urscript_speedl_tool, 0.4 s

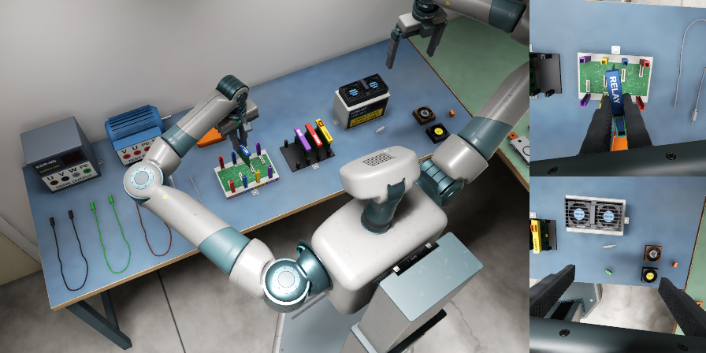R 407 1122 1077, 0 100 0, 94 0 33, 128. L -122 1279 874, 0 100 1, -82 0 -57, 17. Base. Camera 1478, -3 86 51, 100 3 0

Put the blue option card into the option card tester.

speedl(in_tool([0.000, 0.000, 0.000, 0.00, 0.00, 0.00]), a=5) # right
rq_move(0) # right
speedl(in_tool([-0.001, 0.013, 0.026, -0.01, -0.02, 0.21]), a=5) # left
rq_move(255) # left
set_base([0.000, 0.000, 0.000])
